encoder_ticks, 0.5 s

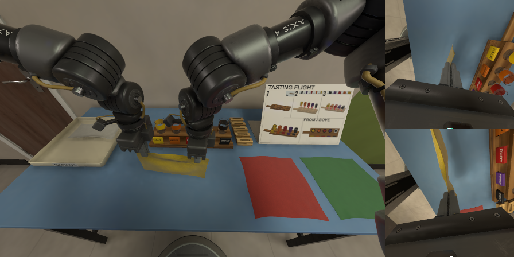R joints 127 3 -103 119 -62 27 -54, 374 -15 991, -1 0 -100, 99 -11 -1, 2. L joints 129 25 -110 131 -65 25 99, 396 163 991, 0 0 -100, 99 -11 0, 2. Torso joints 645. Base. Head 0 43. Camera 133 1 1346, 73 0 -68, 0 -100 0
3492,2079,879,3407,1347,2357,1431,2,3514,2330,801,3535,1309,2334,3173,2,645,0,0,2048,2049,2537

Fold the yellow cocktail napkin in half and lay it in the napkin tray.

3502,2030,881,3354,1359,2370,1452,0,3535,2382,768,3537,1297,2343,3094,0,644,0,0,2048,2047,2537
